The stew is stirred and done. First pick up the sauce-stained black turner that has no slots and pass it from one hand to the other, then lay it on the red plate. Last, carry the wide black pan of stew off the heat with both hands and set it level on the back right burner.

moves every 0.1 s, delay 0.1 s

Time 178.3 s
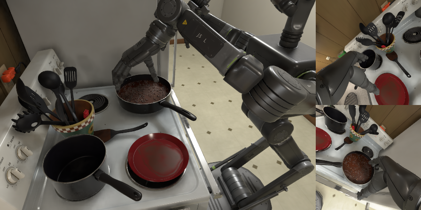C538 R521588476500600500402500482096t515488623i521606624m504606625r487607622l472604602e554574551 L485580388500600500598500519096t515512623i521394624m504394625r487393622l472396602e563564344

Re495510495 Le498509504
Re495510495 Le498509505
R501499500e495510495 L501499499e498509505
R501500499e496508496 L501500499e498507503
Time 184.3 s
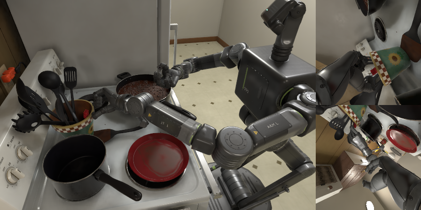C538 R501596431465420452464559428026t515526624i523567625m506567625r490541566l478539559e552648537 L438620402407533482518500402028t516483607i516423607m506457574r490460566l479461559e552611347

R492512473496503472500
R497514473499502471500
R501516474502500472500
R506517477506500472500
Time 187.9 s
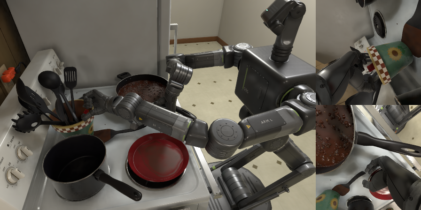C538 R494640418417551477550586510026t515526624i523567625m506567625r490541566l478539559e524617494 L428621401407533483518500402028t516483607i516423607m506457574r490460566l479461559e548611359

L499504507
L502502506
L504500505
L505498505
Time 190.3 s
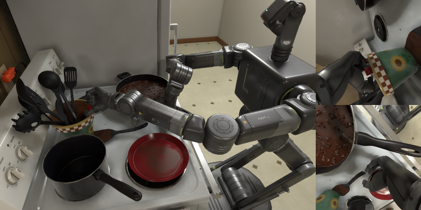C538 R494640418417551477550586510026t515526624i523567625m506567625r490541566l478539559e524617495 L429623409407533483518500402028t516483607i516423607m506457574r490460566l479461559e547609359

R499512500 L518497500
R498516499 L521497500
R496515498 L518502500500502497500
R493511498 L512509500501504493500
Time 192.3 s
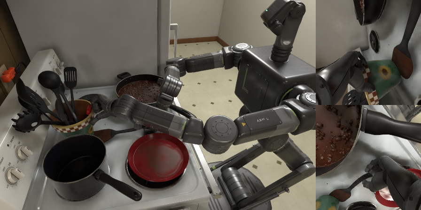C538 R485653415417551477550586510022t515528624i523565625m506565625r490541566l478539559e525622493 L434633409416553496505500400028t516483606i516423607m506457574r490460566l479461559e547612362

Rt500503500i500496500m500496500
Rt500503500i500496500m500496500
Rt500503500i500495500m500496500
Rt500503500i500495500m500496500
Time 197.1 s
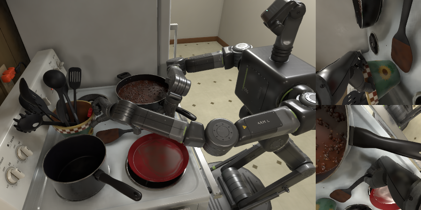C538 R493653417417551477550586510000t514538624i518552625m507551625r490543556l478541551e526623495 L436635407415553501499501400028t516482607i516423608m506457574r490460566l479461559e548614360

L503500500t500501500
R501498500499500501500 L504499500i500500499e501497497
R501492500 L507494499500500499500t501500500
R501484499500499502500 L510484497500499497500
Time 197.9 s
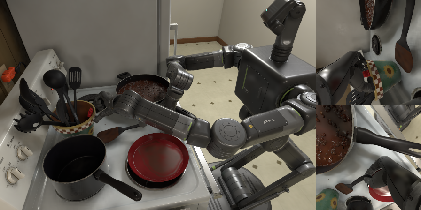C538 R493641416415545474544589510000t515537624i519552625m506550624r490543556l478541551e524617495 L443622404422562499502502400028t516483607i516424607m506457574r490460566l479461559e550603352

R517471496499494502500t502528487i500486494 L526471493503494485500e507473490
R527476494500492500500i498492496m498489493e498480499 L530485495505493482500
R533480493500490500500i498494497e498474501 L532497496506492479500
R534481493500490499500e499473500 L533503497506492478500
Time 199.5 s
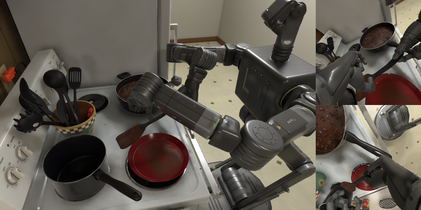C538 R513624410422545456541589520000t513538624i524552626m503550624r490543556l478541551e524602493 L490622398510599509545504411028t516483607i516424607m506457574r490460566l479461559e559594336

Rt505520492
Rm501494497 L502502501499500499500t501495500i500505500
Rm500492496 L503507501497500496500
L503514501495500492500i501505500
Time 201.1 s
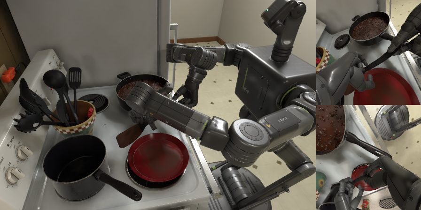C538 R513624410422545456541589520000t515538624i525552626m506551625r490543556l478541551e524602493 L493635398527596498543486411018t517476606i517430607m506457575r490460566l479461559e556597341

hold
Li501505500
Rt505520492i496489496 Li501505500
Lt501499500
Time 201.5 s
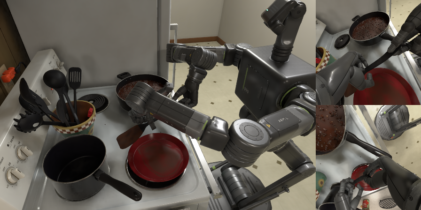C538 R513624410422545456541589520000t515538624i525553626m506551625r490543556l478541551e524602493 L493635398527596498543486411010t517471606i518435608m506457575r490460566l479461559e556597341

Lt500498500i500505500
Lt500497500i500505500
Lt500497500i500505500
Lt500497500i500499500
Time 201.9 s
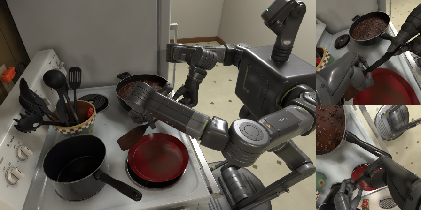C538 R513624410422545456541589520000t515538624i523553626m506551625r490543556l478541551e524602493 L493635398527596498543486411005t517468606i518441608m506457575r490460566l479461559e556597341

Lt500500499i500502499m500500499
Lt501498498i501505497m500500498r500500498l500500499
Lt501496497i502508496m500500497r500500497l500500497
Lt501494498m500500497l501500497
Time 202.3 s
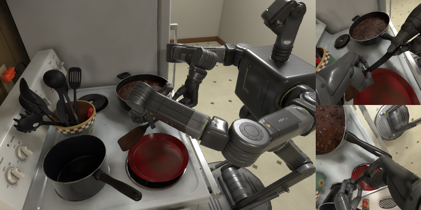C538 R513624410422545456541589520000t515538624i523553626m506551625r490543556l478541551e524602493 L493635398527596498543486411004t518468606i518441608m506457573r490460565l479461559e556597341

Ri497487495m499493497 Lm500500497r500500497
Lm500500497r500500497l501499498
Lm500500497l500500498
Lm500500497r500500497l500500498
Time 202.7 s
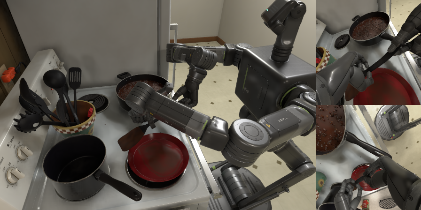C538 R514624410422545456541589520000t515538624i523553626m505551625r490543556l478541551e524602493 L493635398527596498543486411004t518467606i519441608m506456569r490460561l479460555e556597341

Lm500500497l500500498
Rm500494498 Lm500500497r500499497l500499498
hold
Rt504515494i498491496m500496498 Lm500499497l500499498
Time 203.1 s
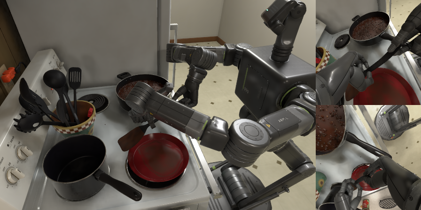C538 R514624410422545456541589520000t515538624i523553626m506551625r490543556l478541551e524602493 L493635398527596498543486411004t518467606i519441608m506456565r491459558l479460553e556597341

Rt501505499i499497499m500498499 Lr499499499
Rt500499500i500501500m500501500
Rt500499500i500501500m500502500
Rt500499500i500502500m500502500 Lr500499499l500499499
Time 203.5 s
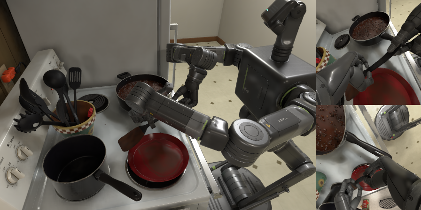C538 R513624410422545456540589520002t515535624i524554626m506552625r490543556l478541551e524602493 L493635398527596498543486411004t518467606i519441608m506455563r490458557l478459551e556597341

Rt500499500i500503500m500503500
Rt501495500i499507500m500507500r500499501l500499501
Rt501490499i500513499m500512500r500499502l501498503
Rt500488500i500514500m500514501r500498506l501498505
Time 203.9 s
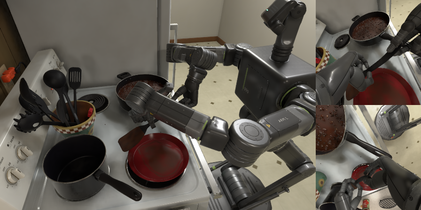C538 R513624410422545456540589520011t515532624i523559626m506558625r490543556l478541551e524602493 L493635398527596498543486411004t518467606i519441608m506455563r490458556l478458551e556597341

Rt500493500r500499504
Ri500504500r500497504
Rr500498504l500500502
hold
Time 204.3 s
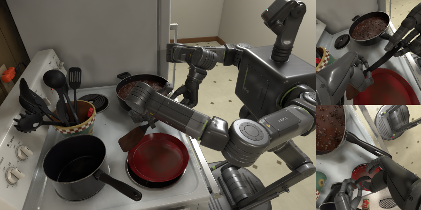C538 R513624410422545456540589520032t515523624i523570626m506570626r490540562l479539556e524602493 L493635398527596498543486411004t518467607i519441608m506455563r490458556l478458550e556597341

Rm501501500l500500502
Rr500501501l500500502
Rr500501501
Rr500501501
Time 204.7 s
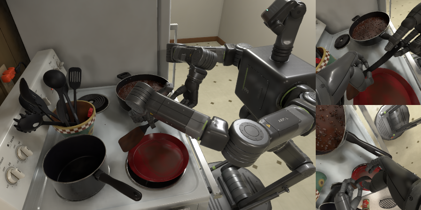C538 R513624410422545456540589520032t515523624i523570626m506571626r490540565l478539559e524602493 L493635398527596498543486411004t518467607i519441608m506455563r490458556l478458550e556597341

R504498502
R507496504e500491505
R512492507e501483508 Le499497501
R516490509e501485508
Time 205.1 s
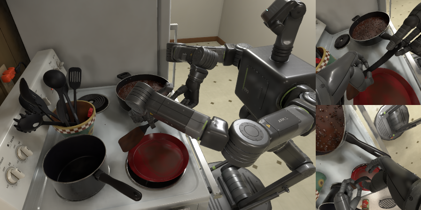C538 R515623411422545456540589520032t515523624i523570626m507571626r490540566l478539559e524598494 L493635398528596498543486411004t518467607i519441608m506455563r490458556l478458550e556597341

R518489510e502483508
R517490510e503480509
R513492508e502486508 L503500499500501501500
R508495505 L506501496500503502500
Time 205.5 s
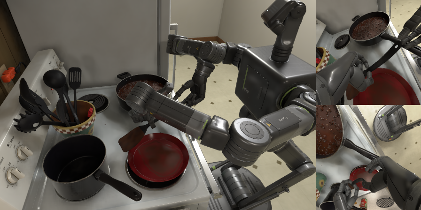C538 R522619415422545456540589520032t515523624i523570626m507571626r490540566l478539559e525591497 L493635398527596498543486411004t518467607i519441608m506455563r490458556l478458550e556597340

R504497502 L512503490501505504500
L518504484503508506500
L524506480504511507500
L526507478504513508500
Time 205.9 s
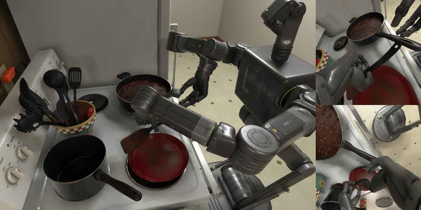C538 R523618416422545456540589520032t515523624i523570626m507571626r490540566l478539559e525590497 L499637392520598498535491407004t518467607i519441608m506455563r490458556l478458550e562600331

L527508477504513508500
L527507477504513508500
L526507478503512508500e526508476
L523506480503511507500e526506479
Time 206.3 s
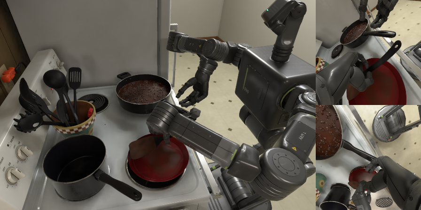C538 R524618416422545456540589520032t515523624i523570626m507571626r490540566l478539559e525590497 L510641382508600502516500401004t518467607i519441608m506455563r490458556l478458550e574605318

L518504486503509505500
L512502492501506503500
R501500502 L506501497500503501500
hold
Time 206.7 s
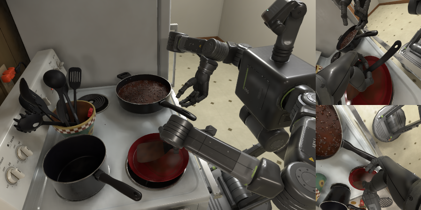C538 R524618416422545456540589520032t515523624i523570626m507571626r490540566l478539559e525590497 L516643376501600504505504400004t518467607i519441608m506455563r490458556l478458550e580607314

L500499501
hold
hold
hold
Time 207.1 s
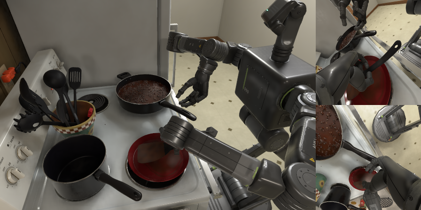C538 R524618416422545456540589520032t515523624i523570626m507571626r490540566l478539559e525590497 L516643376501600504504504400004t518467607i519441608m506455563r490458556l478458550e580607314

hold
L500498502
hold
hold
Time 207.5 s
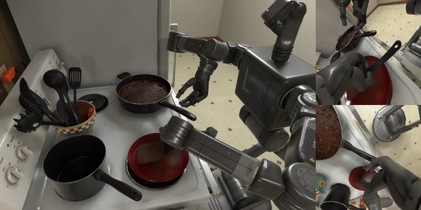C538 R524618416422545456540589520032t515523624i523570626m507571626r490540566l478539559e525590497 L516643376501600504504504400004t518467607i519441608m506455563r490458556l478458550e580607314

hold
L501503502500500501500
L501509502499501501500
L502514502499502502500
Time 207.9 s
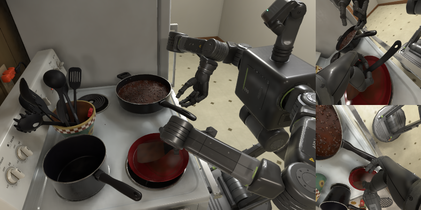C538 R524618416422545456540589520032t515523624i523570626m507571626r490540566l478539559e525590497 L516644376500600504504504400004t518467607i519441608m506455563r490458556l478458550e580608314

L501517503499502502500
L501515502
L501511502499500501500
L501506501499500501500
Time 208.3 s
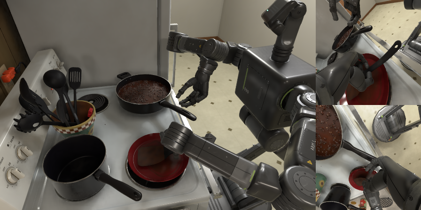C538 R524618416422545456540589520032t515523624i523570626m507571626r490540566l478539559e525590497 L516651377499600503502503400004t518467607i519441608m506455563r490458556l478458550e580611314

L501504501
hold
hold
hold
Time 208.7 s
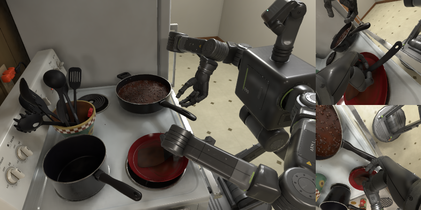C538 R524618416422545456540589520032t515523624i523570626m507571626r490540566l478539559e525590497 L516653377498600502502502400004t518467607i519441608m506455563r490458556l478458550e580612314

Lt500497498i500504498
Lt499500500i500501500
Lt500501500i500499500
Lt500502500i500498500
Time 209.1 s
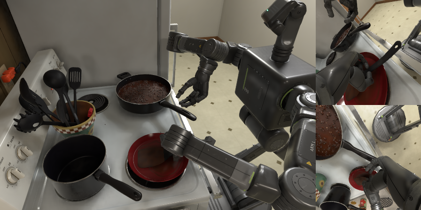C538 R524618416422545456540589520032t515523624i523570626m507571626r490540566l478539559e525590497 L516653377498600502502502400005t518467607i519441608m506455563r490458556l478458550e580612314

Lt500503501i500497500
Lt500503500i500497500
L501499501t500508501i499491500m500501505r500500503l500502504
Lt499509500i498490499m500502507r500501504l500501503
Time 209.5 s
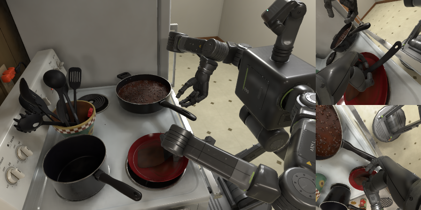C538 R524618416422545456540589520032t515523624i523570626m507571626r490540566l478539559e525590497 L516653377498600502502502400010t518471607i519437608m506456563r490458556l478458551e581612314

Lm500501507r500502507l501502505
Lt499502499m500500506r500501504
Lm500499504r500500503l500500502
Lr500500502l500500502
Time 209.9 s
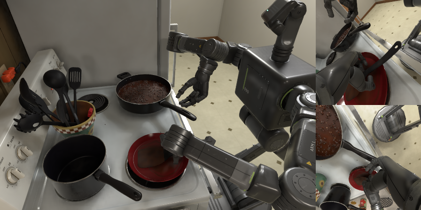C538 R524618416422545456540589520032t515523624i523570626m507571626r490540566l478539559e525590497 L516653377498600502502502400021t517479607i517428607m506457572r490459563l479461556e581612314

Lm500500501r500500502l501501502
Lm500500501r500500502l501501503
L501496501
L501492501r500501501
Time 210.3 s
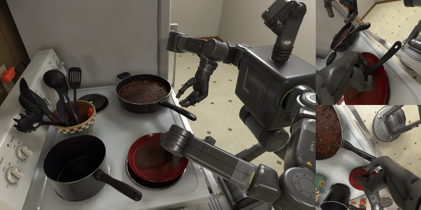C538 R524618416422545456540589520032t515523624i523570626m507571626r490540566l478539559e525590497 L516653377498600502502502400021t517478606i517428607m506457574r490459565l479461559e581611314

L501485501
L501476501500499500500
L502468502500496500500e500484499
L503463502500492500500
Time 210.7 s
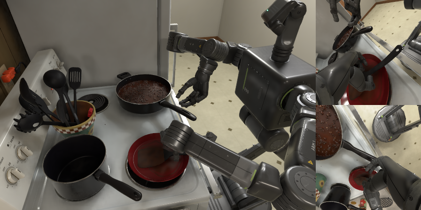C538 R524618416422545456540589520032t515523624i523570626m507571626r490540566l478539559e525590497 L516646377498600502503503400021t517478606i517428607m506456574r490460566l479461560e581607314

L505461502500489500500
L506461502500486500500
L505466502500487500500
L504476502500491500500
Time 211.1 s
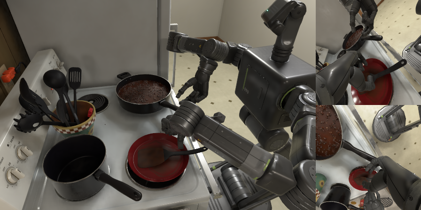C538 R524618416422545456540589520032t515523624i523570626m507571626r490540566l478539559e525590497 L518629377498600502521502402021t517478606i517428607m506456574r490460566l479461560e584601312

L502486501500495500500
L501494501
L501498501499499500500
hold
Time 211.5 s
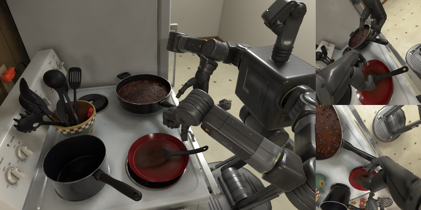C538 R524618416422545456540589520032t515523624i523570626m507571626r490540566l478539559e525591497 L519624377498600502527503404021t517478606i517428607m506456574r490460566l479461560e584599312

L501499502500500500500
hold
Li500499501
Lt501502504i499496506m500500504r500500501
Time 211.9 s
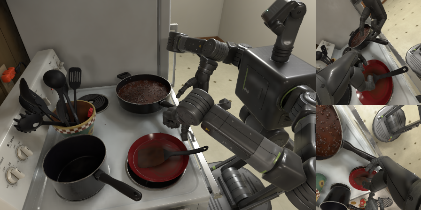C538 R524618416422545456540589520032t515523624i523570626m507571626r490540566l478539559e525591497 L519624377498600502528502404021t517478606i517428607m506456574r490460566l479461560e584599312

Lt501510513i500486515m499497521r500501514l500501504
Lt501522517i501475516m498475542r498489539l500499526
Lt500529511i503473508m498452543r497459552l497476546
Lt500523503i505484501m499444526r496433537l492441538
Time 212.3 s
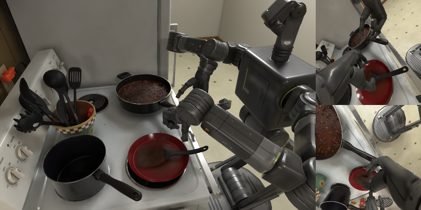C538 R524618416422545456540589520032t515523624i523570626m507571626r490540566l478539559e525591497 L519625377498600502528502404056t518495623i517405625m504444610r489457596l479463578e584599312

Lt497511499i504494499m500468509r500451515l493443516
Lt497504499m500482500r501474500l497466497
Lr501491498l500487495
Ll500493497
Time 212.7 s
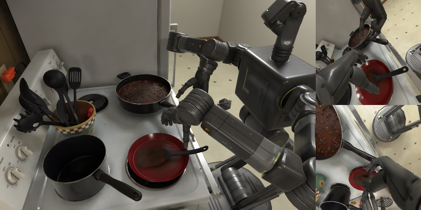C538 R524618416422545456540589520032t515523624i523570626m507571626r490540566l478539559e525591497 L519625377498600502528502404096t515512623i521395624m504397626r488397623l472403606e584599312

hold
Ll500497498
hold
R501498500498499500500t500495500i500505500m500505500 Lt500490501i500509501m500506500r500506500l500504502
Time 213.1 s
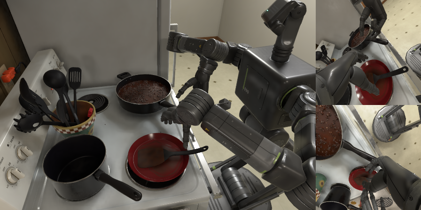C538 R524618416422545456540589520032t515523624i523570626m507571626r490540566l478539559e525591497 L519625377498600502528502404096t515512623i521394624m504394625r488393621l472398603e584599312

R501495498496499500500t500489500i500511500m500511500 Lt500488501i500515501m500511500r500512500l500507504
R500489496491500499500t500484500i500515500m500515500 Lt500487501i500514500m500512500r500512500l500510505
R499483492484501498500t500483500i500517499m500517499 Lt500494500i500504500m500512500r500512500l500504502
R498478490479501498500t500482500i500517500m500517500 Lt500494500i500504500m500505500r500505500l500504502
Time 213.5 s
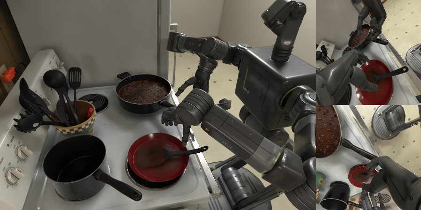C538 R523615414423541451541590511059t515510624i523584626m507584626r490540566l478539559e525592500 L519625377498600502528502404076t515499624i521410625m504406625r488406621l473408608e584599312

R497474488476501498500t500487500i500513500m500513500 Lm500505500r500504500
R495472489475501497500 Lt501492500i500506500m500501500
R493472490474502497500 Lt500498500i500501500m500502500
R491473491474503497500
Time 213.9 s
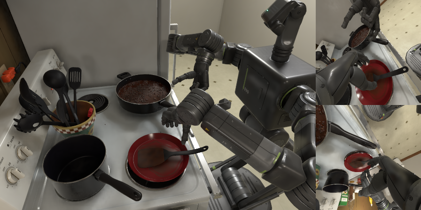C538 R521603408423525441545586478090t515495624i523600626m507599626r490540566l478539559e525598506 L519625377498600502528502404065t515492624i521414625m504411625r488411621l472410609e584599312

R489474491474503497500
R486477492475503496500
R484480493475504495500
R482484495475505494500 L500498502500499500500
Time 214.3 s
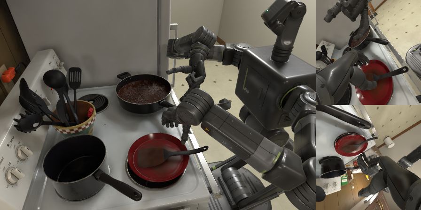C538 R515592404421507439548568445090t515494624i523600626m507600626r490540566l478539559e525608509 L519625377498600502528502404066t515493624i521413625m504412625r488411621l472410609e584599312

R479489497475505493500 L500496504499497499500
R477494501476506492500 L500493510499492498500e497489503
R474498507477508492500 L499490516498486497500
R472501514478509492500 L499487521498482496500
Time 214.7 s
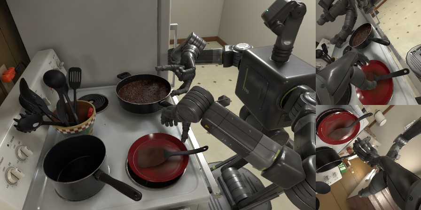C538 R505588403416495447548538421090t515494624i523600626m507600626r490540566l478539559e528622510 L518623380500600501536500407066t515493624i521413625m504412625r488411621l472410609e583595313

R471504521479510491500 L499486525498479496500
R470507527480512490500 L499486526498477496500
R470508532481513490500 L500486526499476497500
R471509536483514490500 L500487525499475498500
